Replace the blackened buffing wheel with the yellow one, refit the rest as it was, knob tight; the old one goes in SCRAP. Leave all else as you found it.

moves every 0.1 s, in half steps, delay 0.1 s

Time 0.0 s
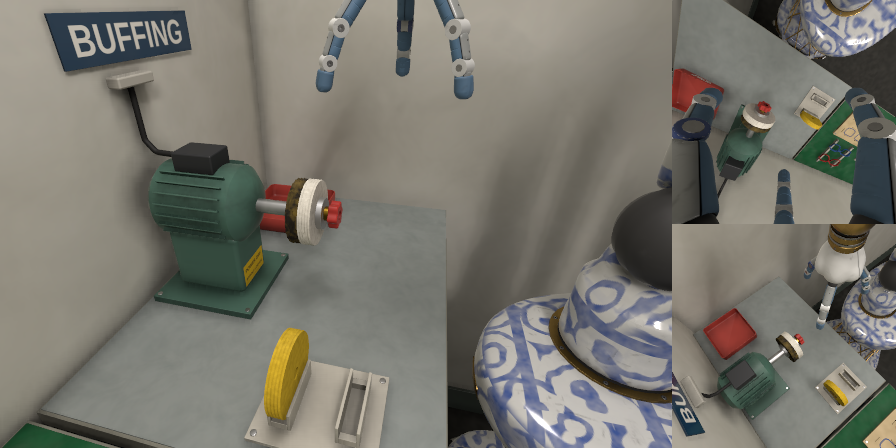C530 R516519358500600500476500403142t500418647i571541647m429541647e593472335

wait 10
B496499500
B486497500
B472494500
B459491500
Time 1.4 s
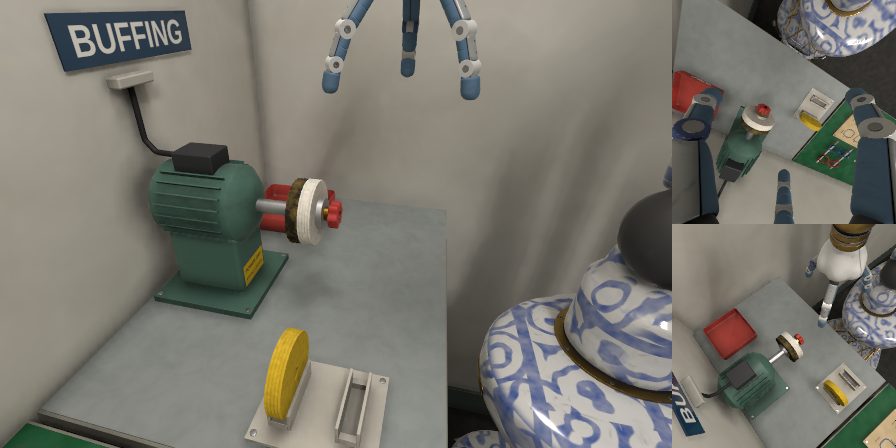C530 R519519358500600500476500403142t500418647i571541647m429541647e595472335

B449488500
B442486499
B440486499
B441486500
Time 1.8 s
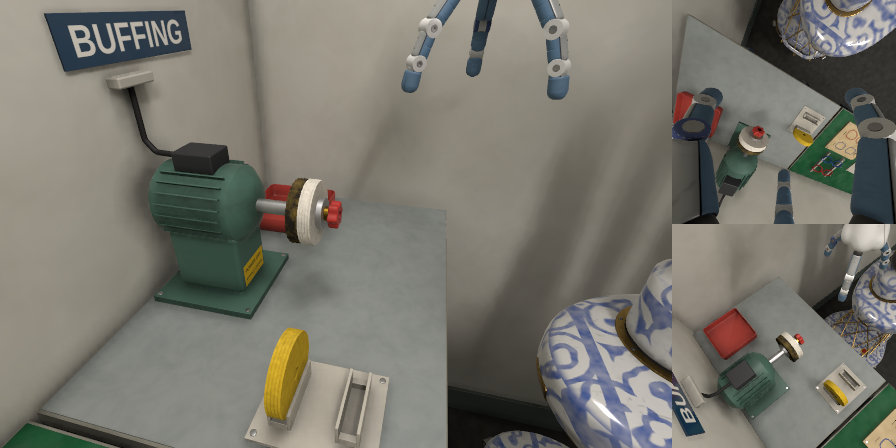C530 R543519358500600500476500403142t500418647i571541647m429541647e616472335

B445487500
B453489500
B463492499
B477495500
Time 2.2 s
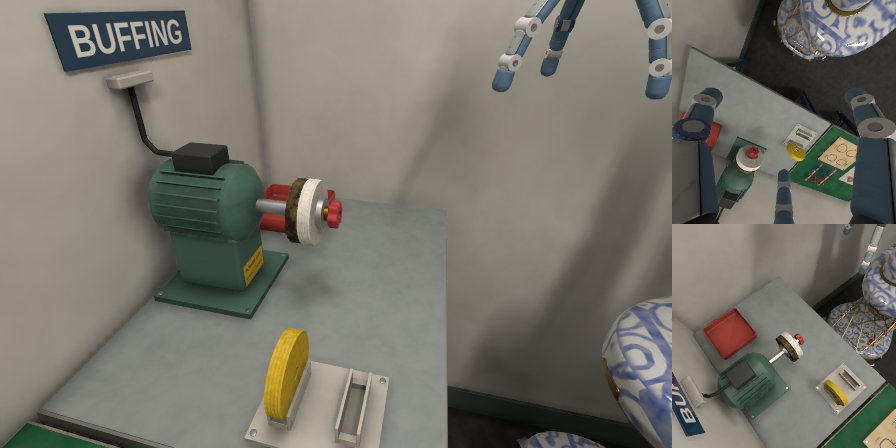C530 R565519357500600500476500403142t500418647i571541647m429541647e640472334

hold
hold
hold
hold
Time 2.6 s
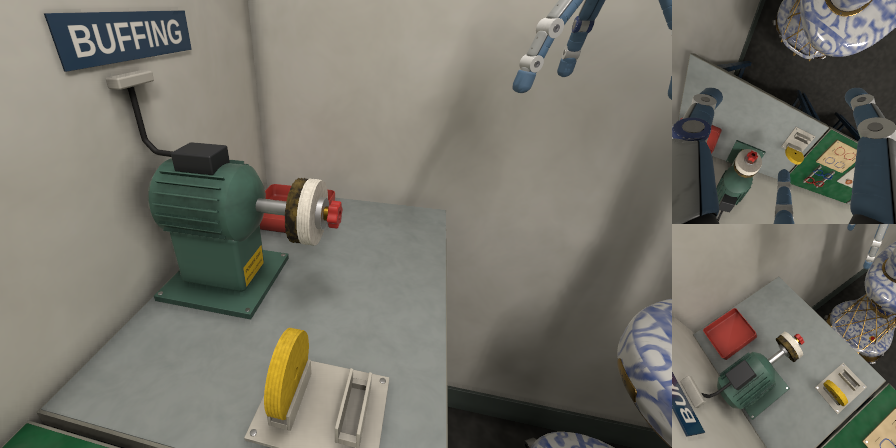C530 R568519357500600500476500403142t500418647i571541647m429541647e646472334

hold
hold
R480518504502530512500t500503500i497499500m503498500
R458538506506562526500t500509500i493496500m507496500
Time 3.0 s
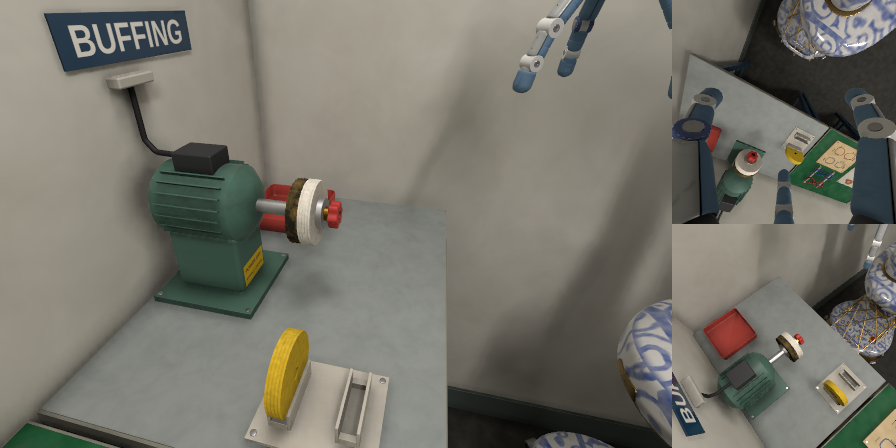C530 R568519357499600500474500403142t500418647i571541647m429541647e645472334

R444552508504582536500t500512500i490494500m510494500
R440556508498590540500t500511500i491494500m509495500
R440556510492592544500t500508500i491495500m509495500
R440554510486590546500t500506500i491495500m509495500
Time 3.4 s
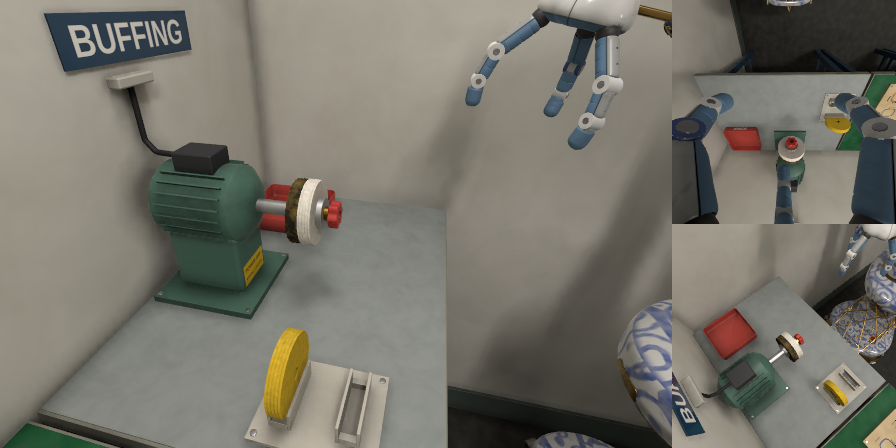C530 R556530359477597508425487435122t500431647i560534647m440535647e649472333

R446552508480586548500t500505500i491495500m509495500
R448550508476586548500t500505500i491495500m509495500
R452544506470582548500t500506500i491495500m509495500
R456540506466578548500t500507500i491494500m510494500
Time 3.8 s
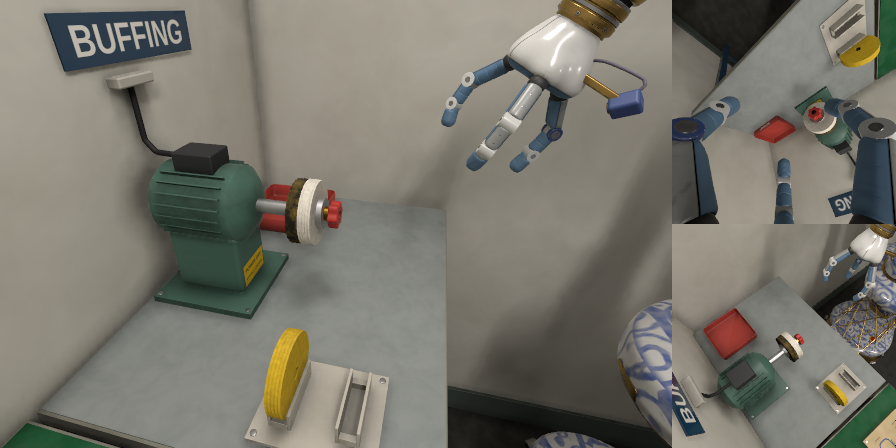C530 R544541361454587516411454494102t500438647i550529647m450529647e651472332

R462538506462572548500t500508500i490494500m510494500
R466534506458568546500t500508499i490494496m510494496
R470532506454566546500t500508500i490494492m510494492
R472528504454560544500t500508500i491495490m509495490
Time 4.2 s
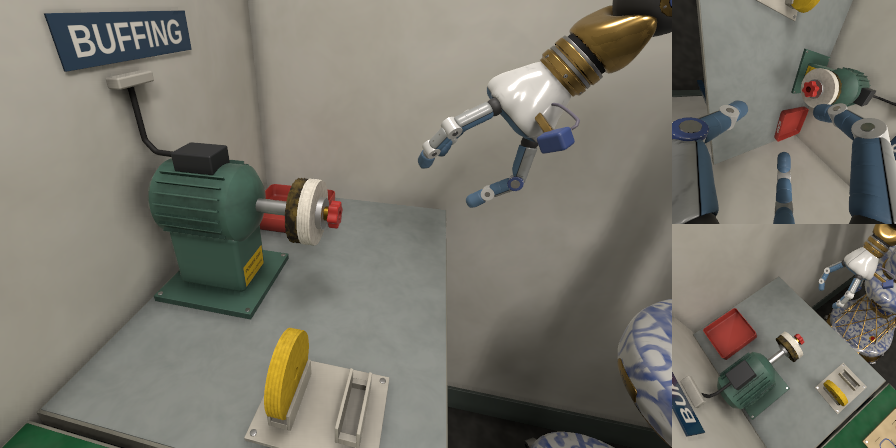C530 R535548362437575521442436550077t500447647i538522645m463522645e649472330

R478520502460548538500t500510497i496498494m504498494
R484514502466536530500t500512492i497499496m502499496
R488512502468530526500t500511491i500500499m500500499
R490512500468530526500t500508500i491495496m509495496
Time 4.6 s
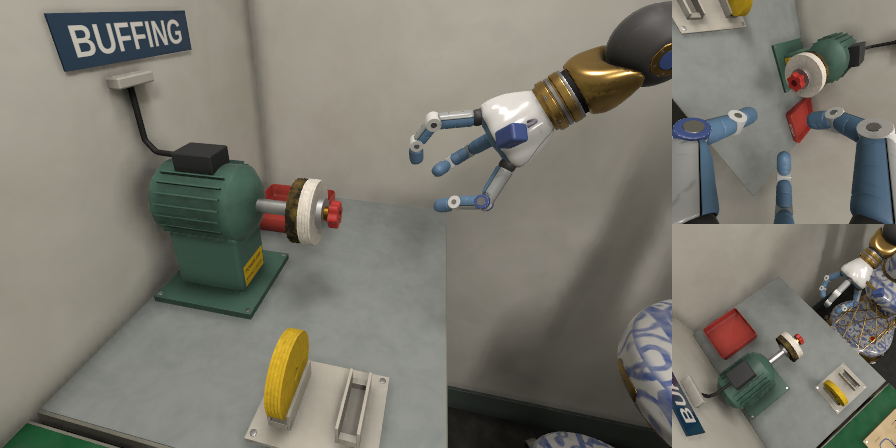C530 R531552363427564524479445581058t500460642i531518637m469518637e645472328

R484516500456538534500t500499500i500500499m500500499
R476524500438548546500t500501497i500499500m500500499e462502506
R474528504424552554500t500506496i495497498m505497498
R474528506418552558500t500501497i502501501m498501501
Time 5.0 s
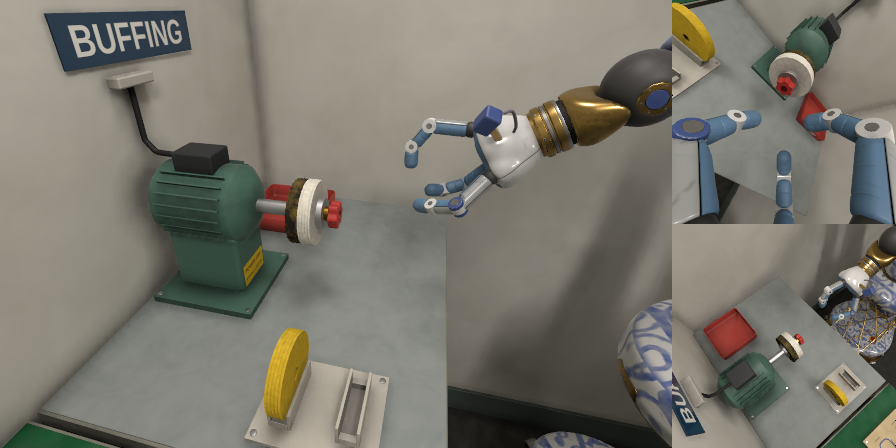C530 R527555363419552526518480596052t500464639i529516636m471517635e640472326

R474528504414546558500t500500498
R472528504412540560500e440524622
R472528504410534560500t500499499e436540640
R472526506408528560500e434562652
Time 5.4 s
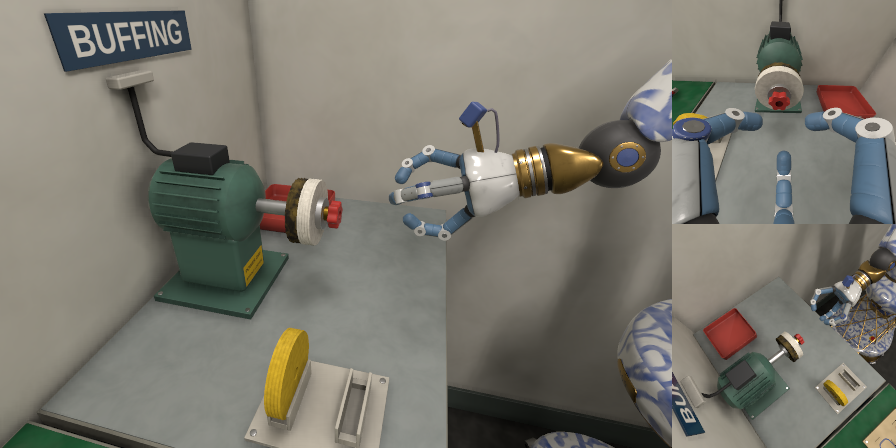C530 R521560364409533527541551576053t500466636i530517636m470517636e629475345

R472528504406522560500e434586658
R472526504406516560500
R474526504406510558500
R474524504412504554500
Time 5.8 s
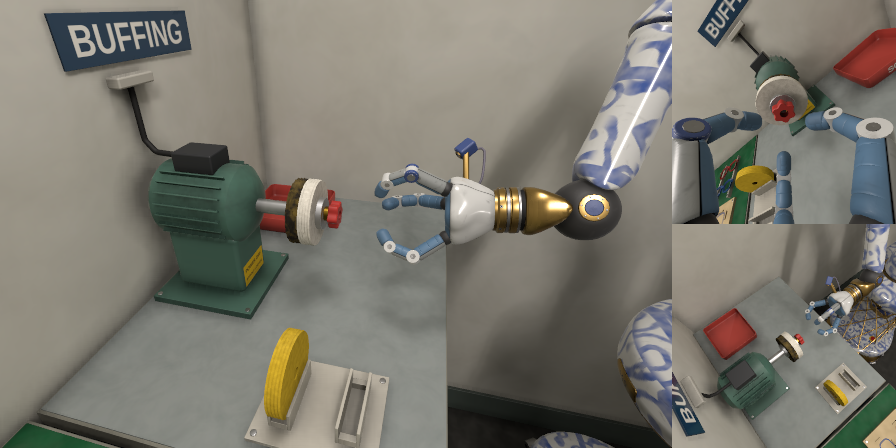C530 R515566365404512527517597516054t500465636i530517636m470517636e616491377

R482516502438500538500
R492508500472498518500
hold
hold
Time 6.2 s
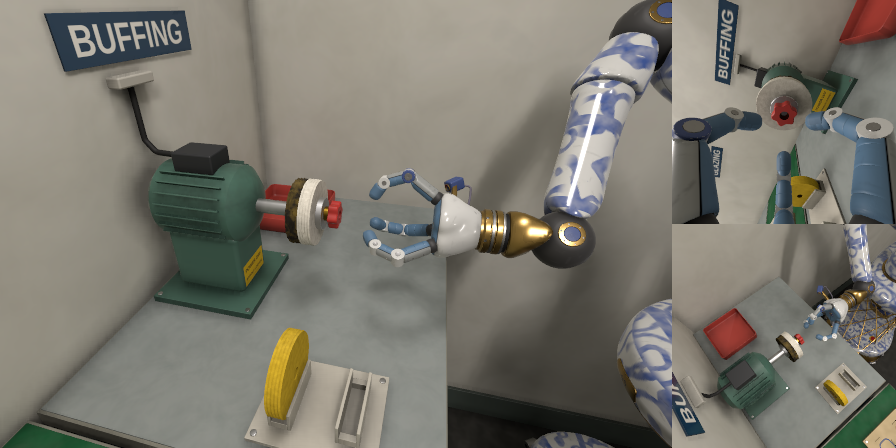C530 R512568366403500526495598479054t500465636i530517636m470517636e611511394

hold
R478500504
R456500510
R448502512
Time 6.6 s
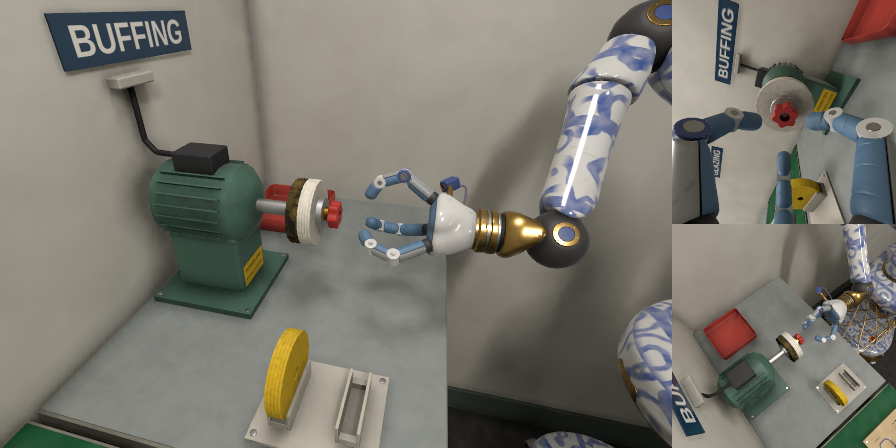C530 R509568366403500525495598480054t500465636i530517636m470517636e610512395

R452500512
R458500510
R464500510
R480500506
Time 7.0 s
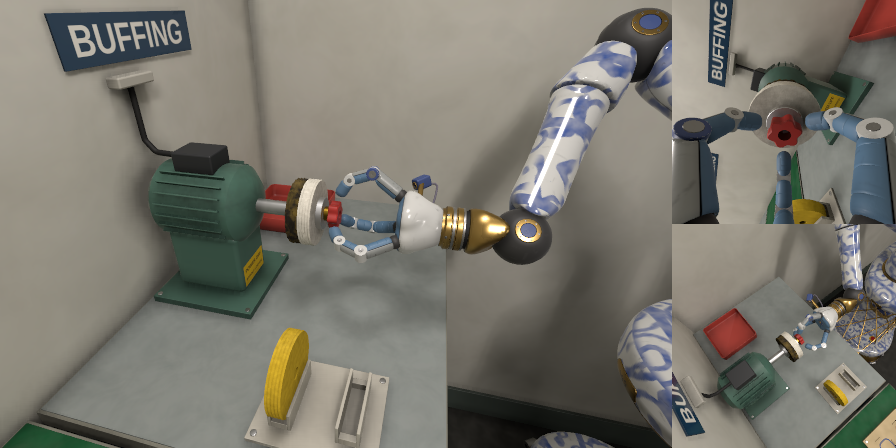C530 R499568368403500525495598480054t500465636i530517636m470517636e606515394

hold
R500498500
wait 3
Rt500506496i496498496m504498496
hold
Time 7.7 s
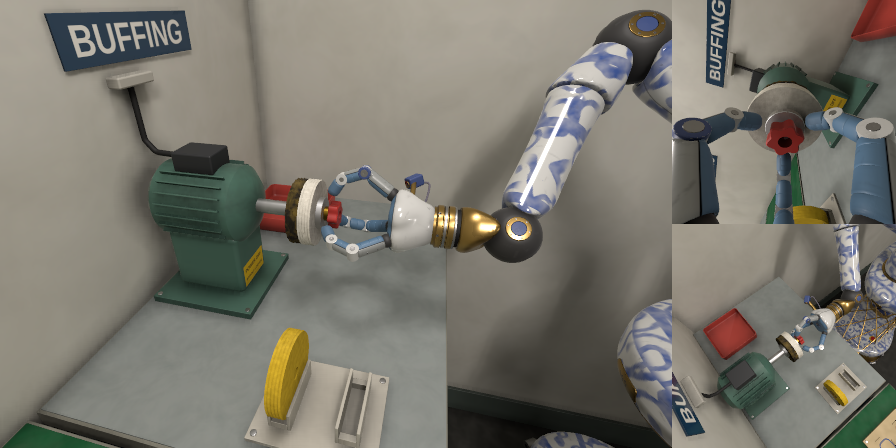C530 R498568369403500525495598480054t500465636i530517636m470517636e605515394

Rt500505497m504498497
Ri497498499m503498499
Ri496497500m504497500
Ri496497500m504497500
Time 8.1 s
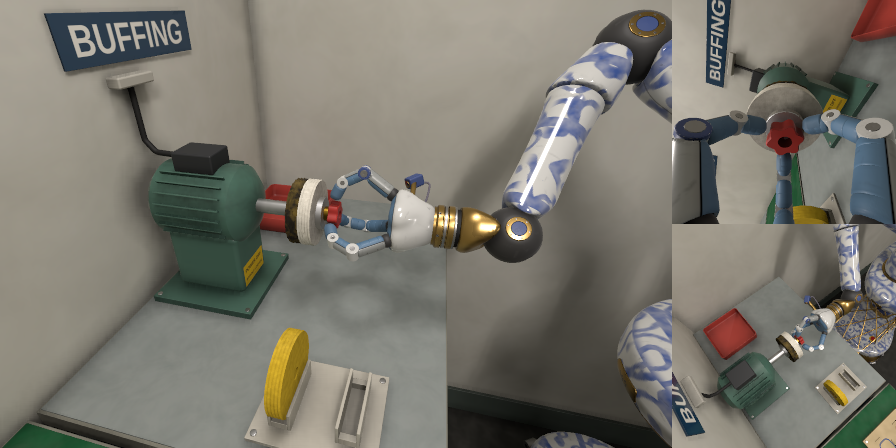C530 R498568369403500525495598480044t500471632i526515633m474515633e605515394

Rt500501500i496498500m504498500
Rt500504500i495498500m505498500
Rt500505500i499500500m500501500
Rt500505500i500500499
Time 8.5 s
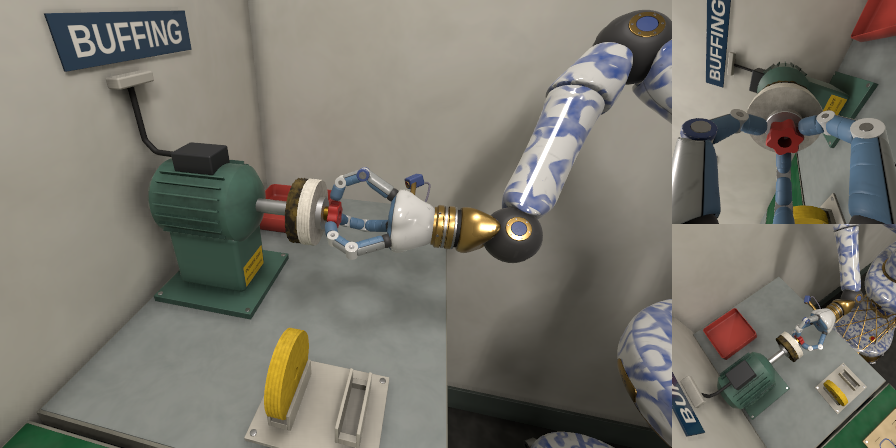C530 R498568369403500525495598480037t500472632i523513633m477513633e605515394

Rt500504500m499501499
Rt500502499i493496497m507496497
Rt500509495i483490490m517490490
Rt500515490i475486482m525486482
R500500500524500494500t500517489i474486480m526486480e490480480
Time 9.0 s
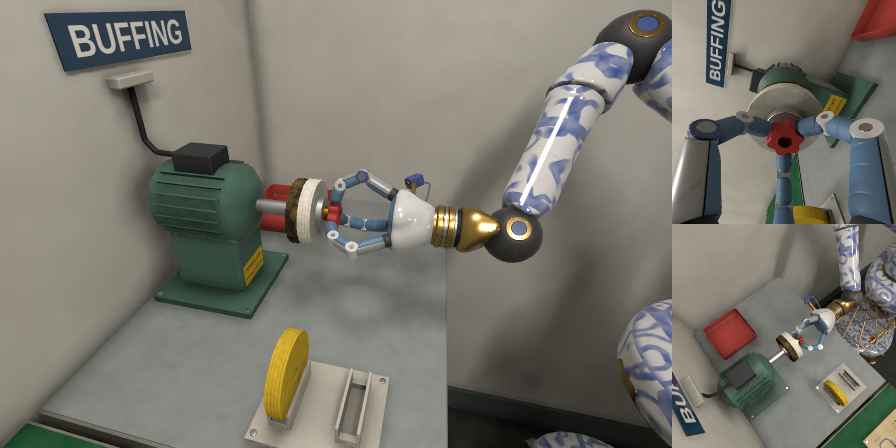C530 R498568369403500525495598480033t500476632i521512632m478512632e605515394

R502500500568500482500t500517488
R502500500600500474500
R502500502610500470500
R502500502610500470500m524486481
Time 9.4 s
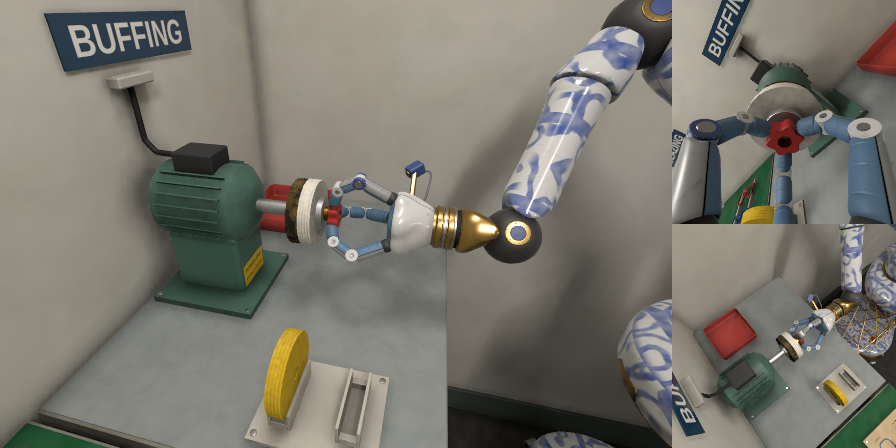C530 R497568369403500525505598521032t500477632i522511632m479512632e602508386

R502500502610500470500
R502498502586500478500
R502498502544502488500
hold
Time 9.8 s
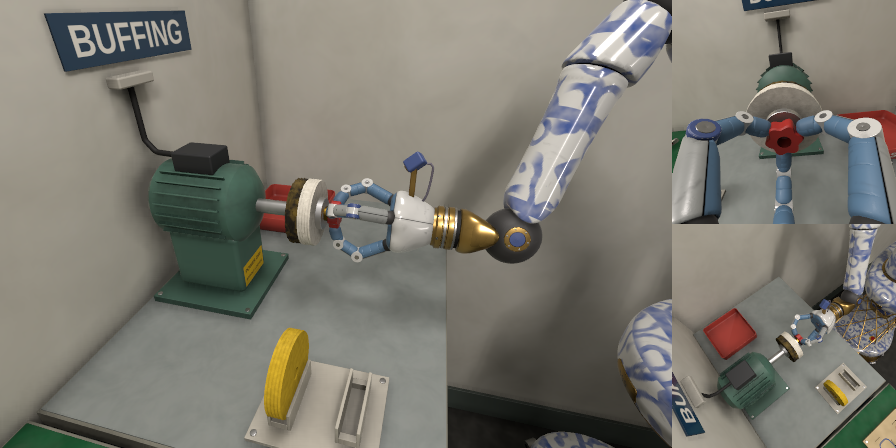C530 R497569369403500525520555581032t500476632i521511632m479512632e598500373

R502498502500500500500
hold
hold
R502500500544500488500
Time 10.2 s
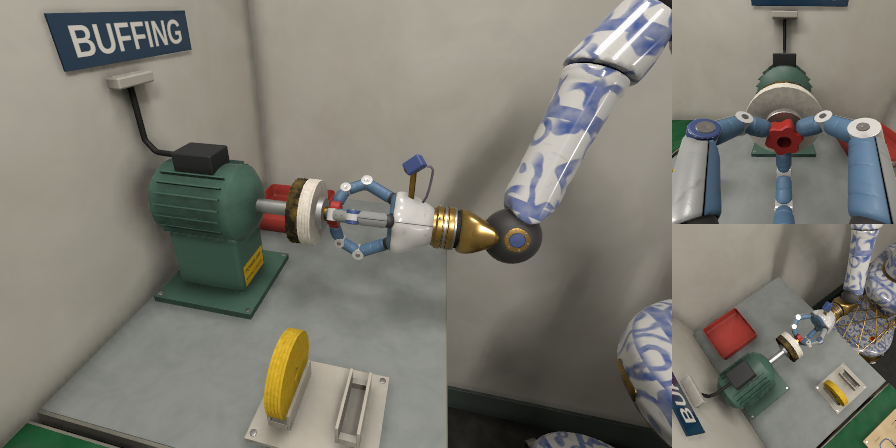C530 R497568369403500525521550584032t500476632i521511632m479512632e597499372

R502500500588500476500
R502500498610500472500
R502500500610500472500t500518488i474488481
R502500500610500470500
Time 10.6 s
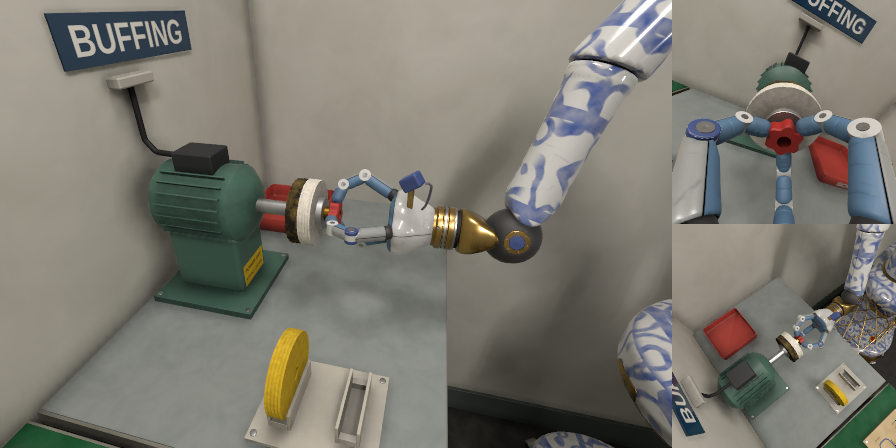C530 R498569369403500525525499597032t500476632i522511632m479512632e595497365

R502498500612502470500
R502498500612500470500
R504500500610500470500
R504500498610500470500
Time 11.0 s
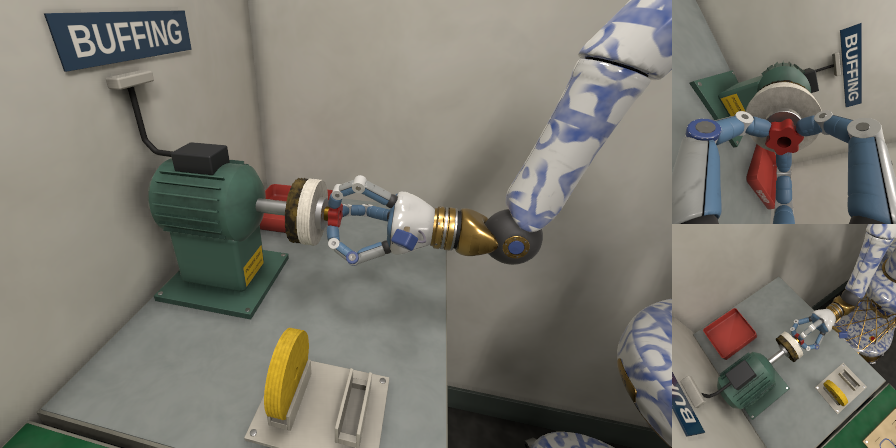C530 R498569369403500525516425564032t500476632i521511632m479512632e592494355

R504500498610500472500
R504500498612500470500
R504500498612500470500
R504500498610500470500
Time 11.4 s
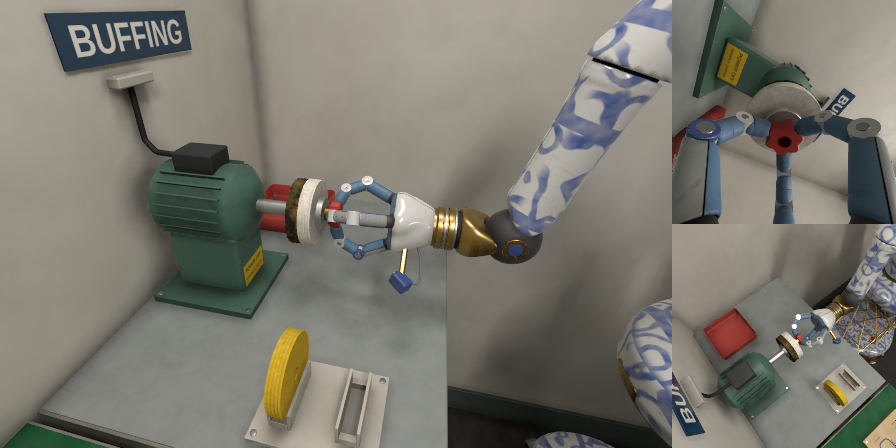C530 R498569369403500525497401489032t500476632i522511632m479512632e589494346

R504500498610500470500
R504500498610502472500t500518487i474489481
R504500498612500472500
R506500498612500470500
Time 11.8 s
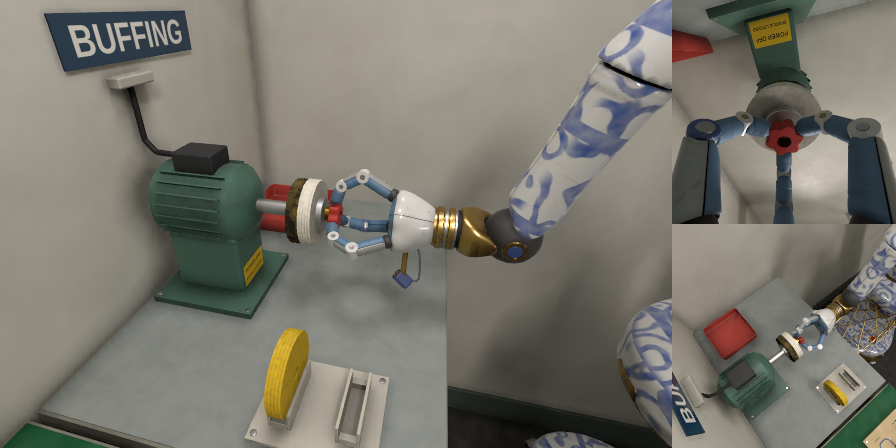C530 R498569369403500525480442421032t500476632i522511632m479512632e587494336

R506500498612502470500
R506500498610502470500
R506500498610500470500
R506500498612500470500
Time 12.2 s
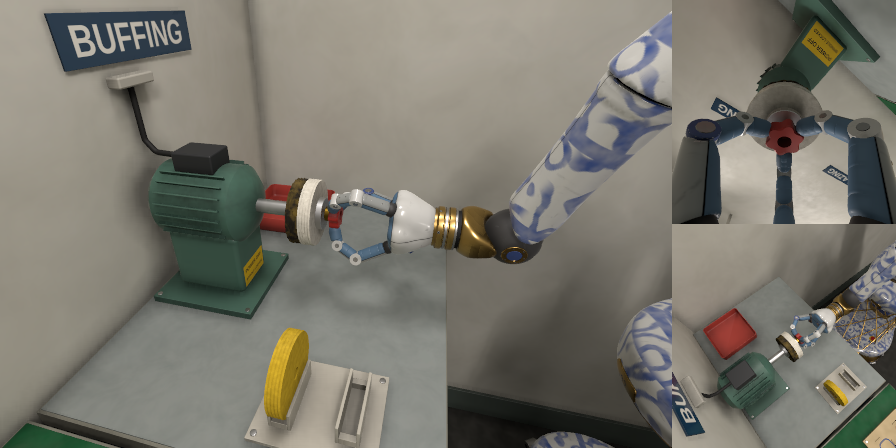C530 R498569369403500525476522405032t500477632i522511632m479512632e585496326

R506500498612500472500
R506500498610500472500
R508500498612500470500
R508500498612502470500
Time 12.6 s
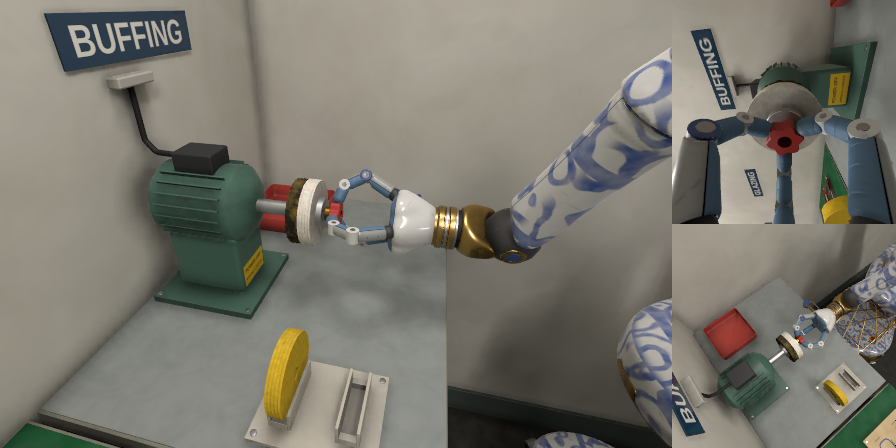C530 R498569369403500524488587452032t500477632i521511632m479512632e583501314

R508500498604502474500
R508500498566500484500i473489481m524484481
R508500500526500494500
hold
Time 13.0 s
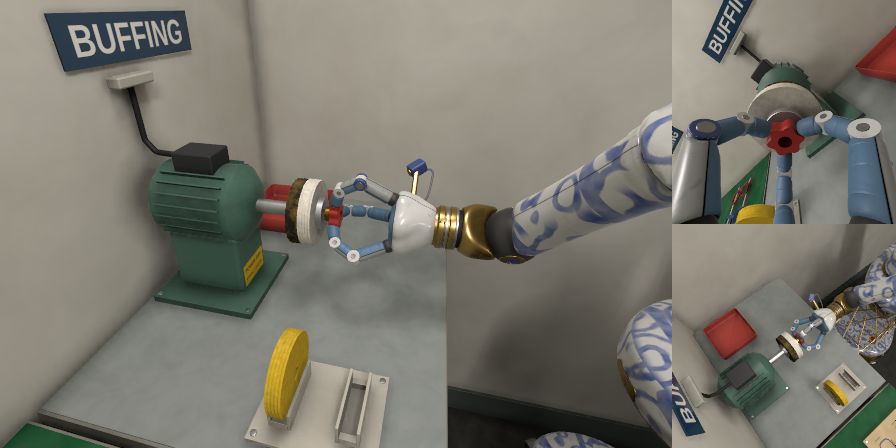C530 R498569368403500525505598519032t500477632i521512633m479513632e581510301

hold
Rt500513491i479491486m520488486
Rt500505497i492496496m508495496
Rt500499500i500500501m500500501
Rt500498500i501500500m499500500
Rt500498500i501501500m499501500
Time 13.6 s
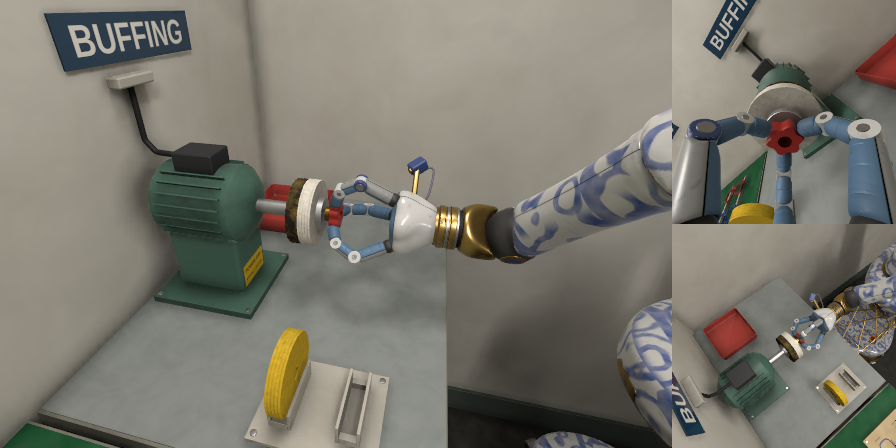C530 R498568368403500525505598521033t500477632i521513633m478513634e581510300

R502502500t500497500i502501499m499500499
Rt500494500i504502499m496502499
Rt500494501i505503499m495503499
Rt500495500i504502499m496502499
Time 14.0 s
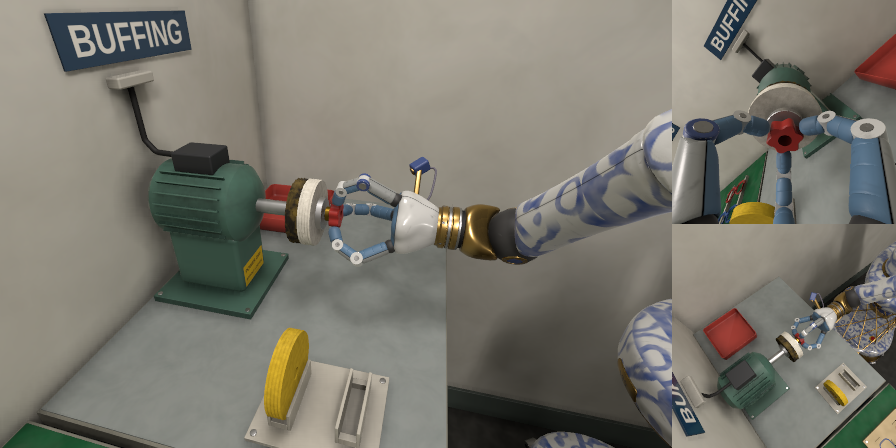C530 R499568368403500525505598521039t500473632i524514633m475514634e581510300

Rt500498500m499501499
R500500500492500502500t500499500
R498502500454500512500
R496502502414500522500
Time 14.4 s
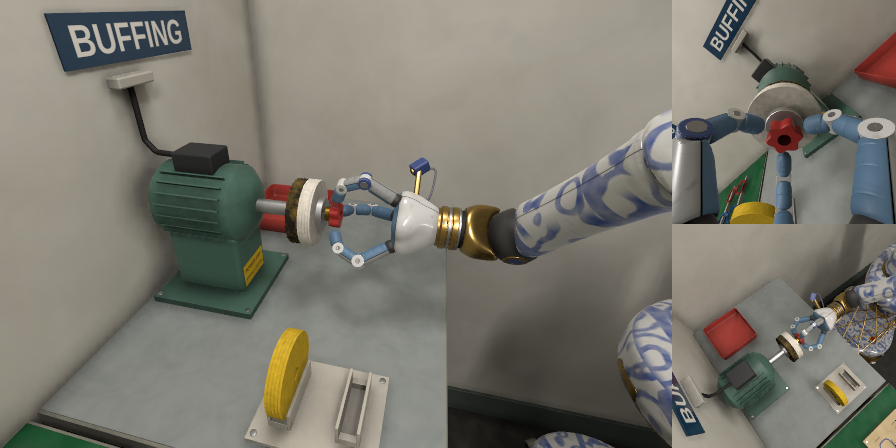C530 R499569368403500525505598519048t500469632i527516632m472516632e581510301

R496500502394500528500
R496498500390500530500
R498498500390500528500
R500500502390498528500
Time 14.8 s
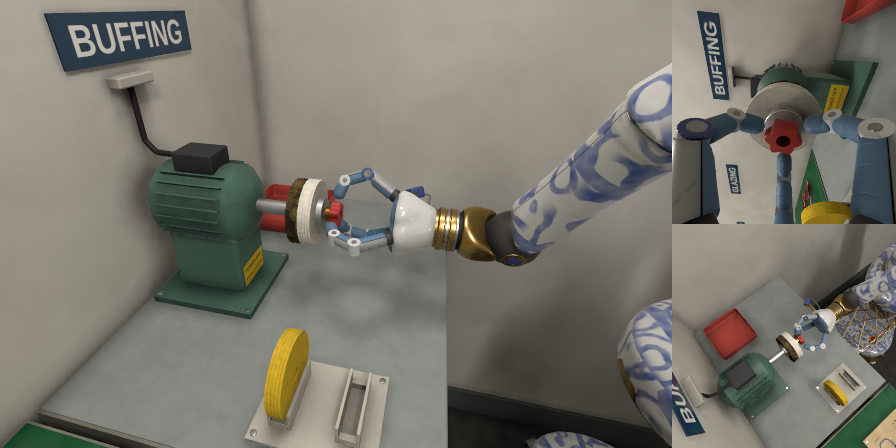C530 R498569368403499526486586451048t500468632i528516632m472516632e582502313

R500500500388498530500
R500500500388500530500
R500498500390500528500
R500498500390498528500
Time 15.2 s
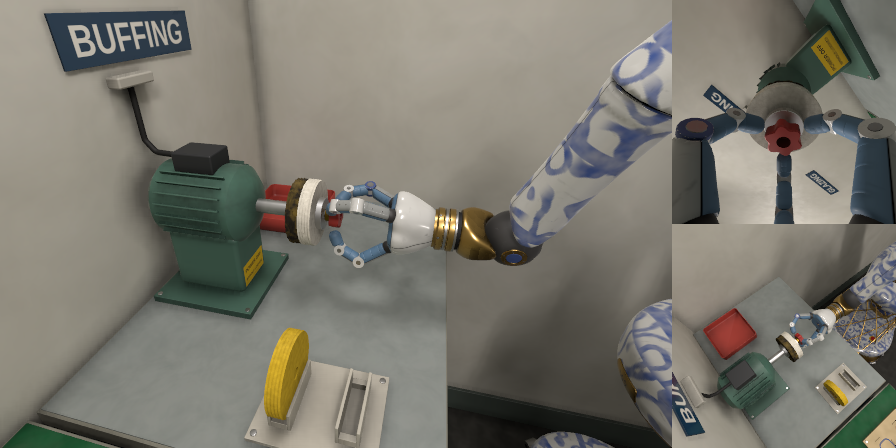C530 R498569369403500526475520405048t500468632i528516632m472516632e585497326

R500500500390498530500
R500500500390500530500
R500500500390500528500
R500500500388498530500
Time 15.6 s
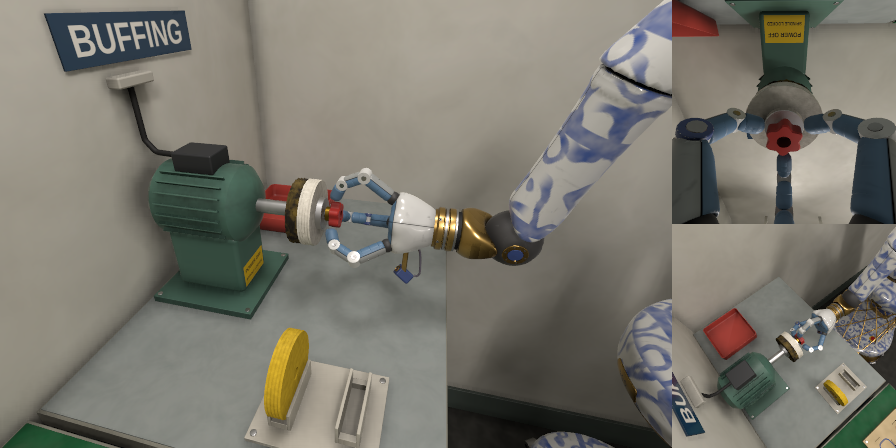C530 R498569368403500526479441422048t500468632i528516632m472516632e587494336

R500498502390498530500
R500498500388498530500
R502498500390500530500
R500500500390500528500
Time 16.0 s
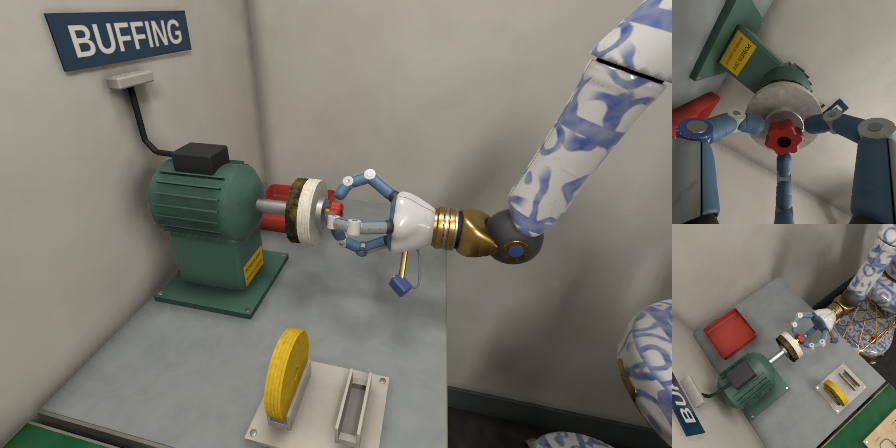C530 R498569368403500525498400491048t500468632i528516632m472516632e590494345

R500500500390498528500
R500500500388498530500
R500500500388500530500
R500500500390500530500
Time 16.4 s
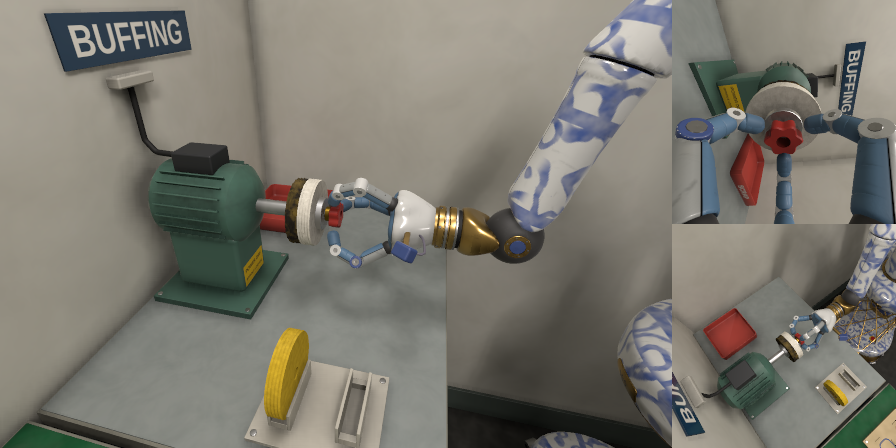C530 R498569368403500525517426565048t500468632i528516632m472516632e592494354

R500500500390500530500
R500500500390500530500
R500500500388500530500e518520560
R502500500390500530500
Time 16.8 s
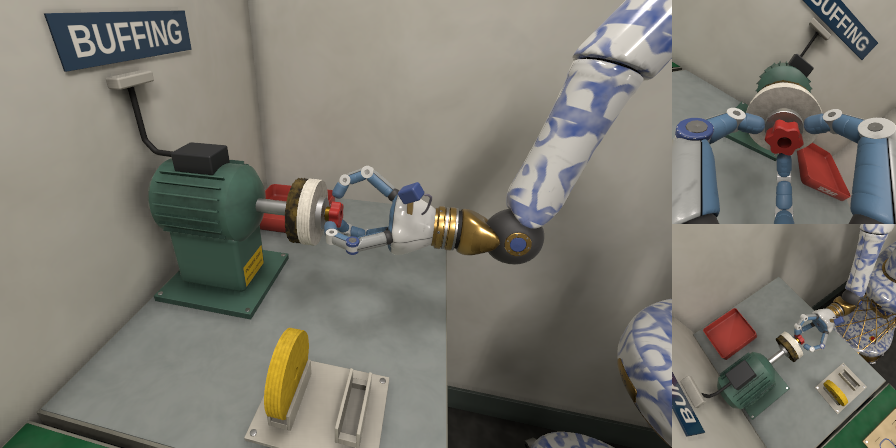C530 R498569368403500526526501597048t500468632i528516632m472516632e595496364

R502500502390500530500
R500500500390498530500
R500500500390498530500
R500500500390500530500
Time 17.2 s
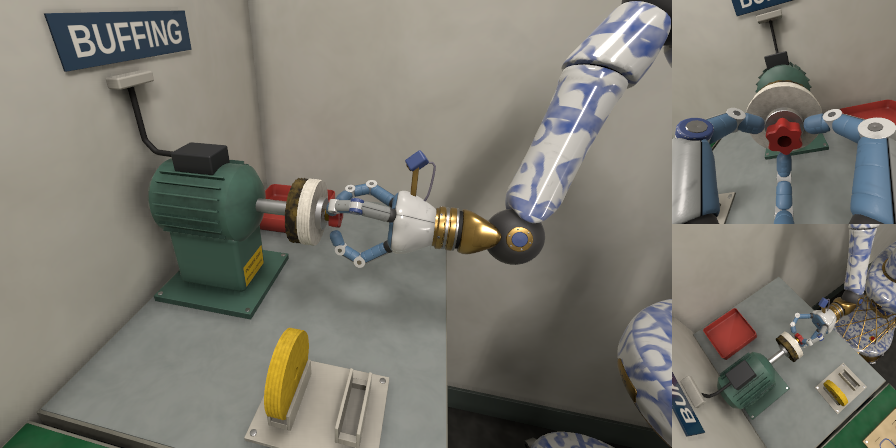C530 R498569368403500525517575564048t500468632i528516632m472516632e599502377

R500500500388500530500
R500500500396500528500
R500498502434500520500
hold
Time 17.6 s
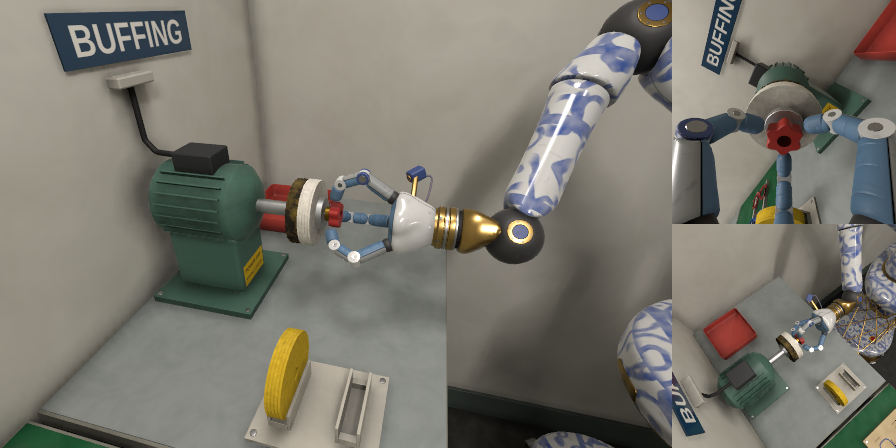C530 R498569369403501526498599490048t500468632i528516632m472516632e604513392

R500500498498498502500
hold
hold
Rt500502500i498498500m502498500
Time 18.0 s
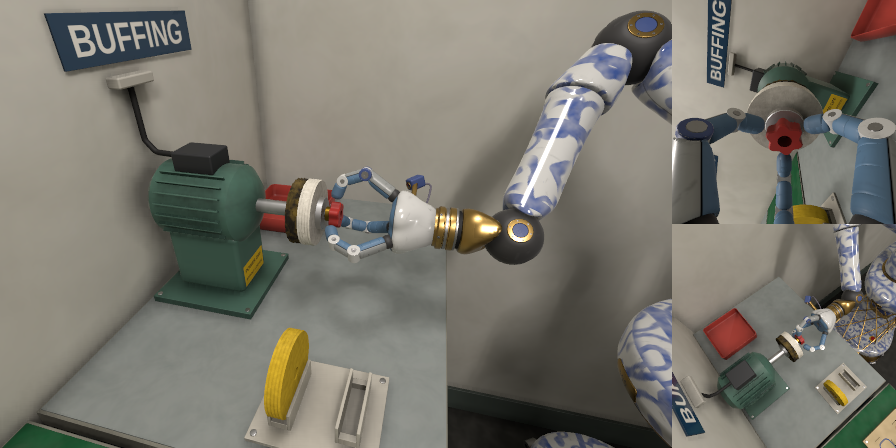C530 R498568369403500525494598480048t500468632i528516632m472516632e605516394

Rt500504500i496497500m504497500
hold
Ri496498500m504498500
Rt500506500i496498500m504498500
Ri496498500m504498500
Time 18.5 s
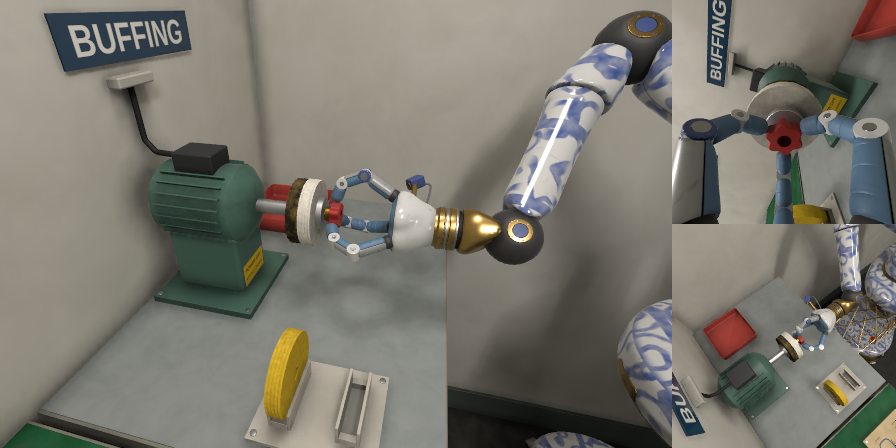C530 R498568369403500525495598480039t500472632i524513632m476514632e605516394

Ri500501500m504498500
Rt500502498i495497497m505497497
Rt500509494i485491490m515492490
Rt500513491i480488486m518489486
R500500500508500498500i482489488m517490488
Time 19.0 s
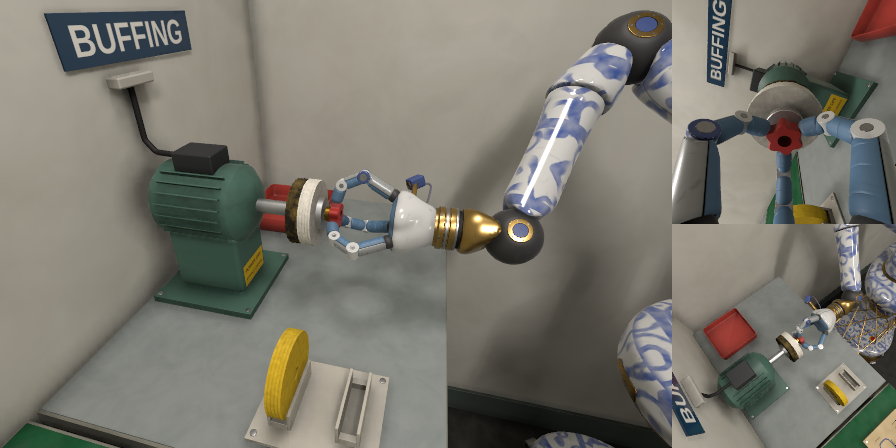C530 R498568369403500525495598480034t500475632i522513632m479512632e605516394

R502500500544500488500t500512493
R502500500586500476500
R502500498608500470500t500513492i481489487m518490487
R502500500612500470500t500515491i479488485m520489485
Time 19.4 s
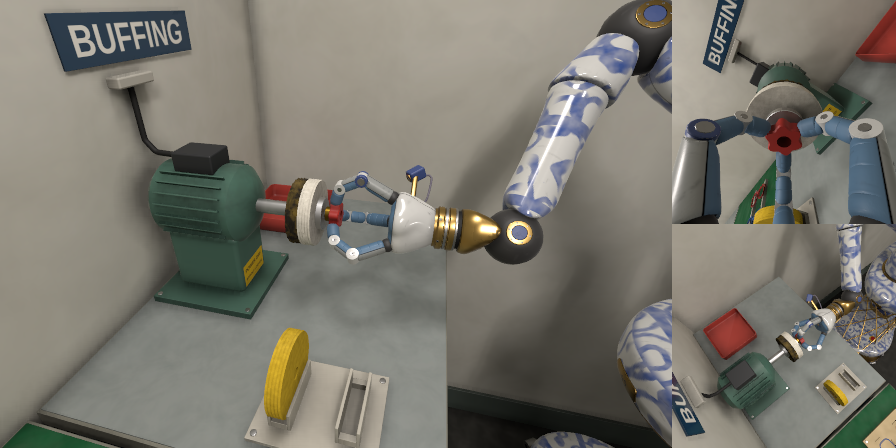C530 R498569369403500525503599511033t500475632i521512632m479512632e603510388

R502500500610500470500t500517490i477487483m522487483
R502500500610500470500t500518489i476486482m523487482
R502500500610500470500
R502498500610502470500i476486481
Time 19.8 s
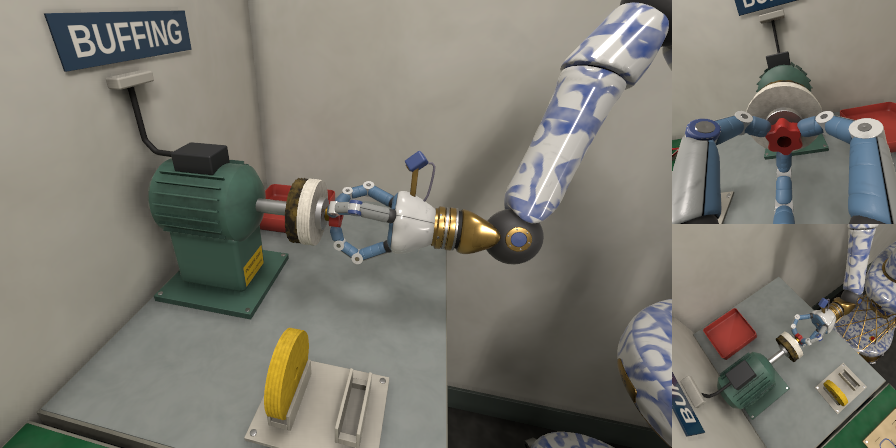C530 R498569369403500525520558579033t500476632i522512632m480512632e598500374

R502498500612502470500
R502498498612500470500
R504498498612500470500
R504498498610500470500
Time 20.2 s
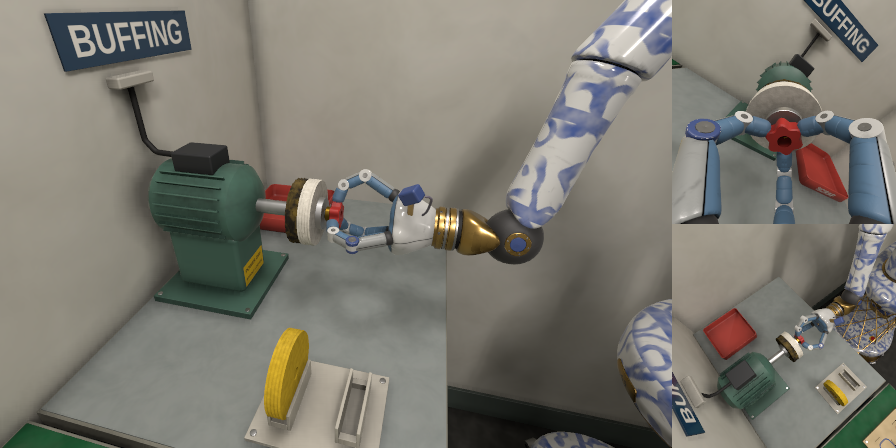C530 R498569369403500525524478594033t500476632i522512632m480512632e594496362

R504498498610500470500
R504498498612500472500
R504500498612500472500
R504500498610500470500
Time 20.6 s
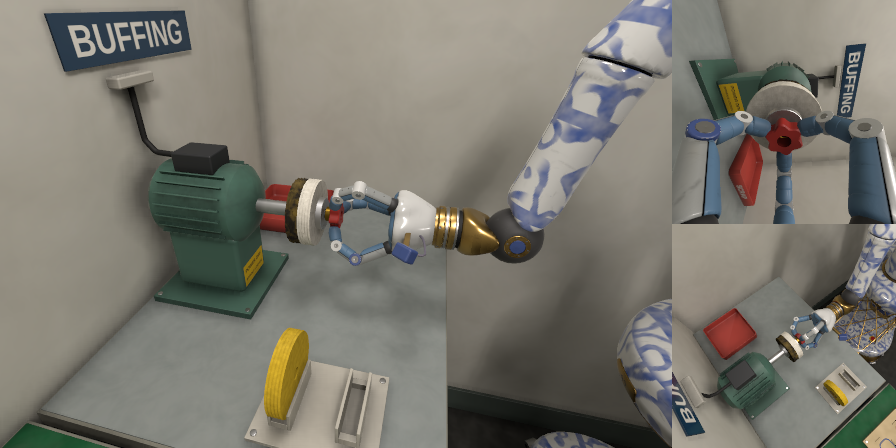C530 R498569369403500525512413547033t500476632i522512632m480512632e592494353

R504500498610502470500
R504500498612500470500
R504500498610500472500
R504500498610500472500
